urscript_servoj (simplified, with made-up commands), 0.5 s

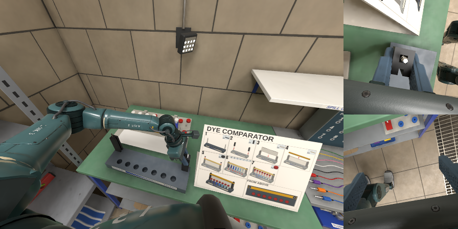R joints -66 48 20 135 -149 52 -153, 201 -369 863, 33 1 -94, -2 -100 -1, 110. L joints 72 35 -96 103 -98 55 154, 413 37 929, -1 -41 -91, -100 4 0, 24. Torso joints 501. Base. Head 15 40. Camera 111 21 1438, 74 20 -64, 26 -97 0
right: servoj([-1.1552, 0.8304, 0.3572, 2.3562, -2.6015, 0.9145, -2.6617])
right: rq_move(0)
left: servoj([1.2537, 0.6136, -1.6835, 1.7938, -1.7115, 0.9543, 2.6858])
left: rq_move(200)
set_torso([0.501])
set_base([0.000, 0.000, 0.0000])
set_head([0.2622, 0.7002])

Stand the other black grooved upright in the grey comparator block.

left: servoj([1.2501, 0.6169, -1.6852, 1.7937, -1.7139, 0.9516, 2.6827])
left: rq_move(153)
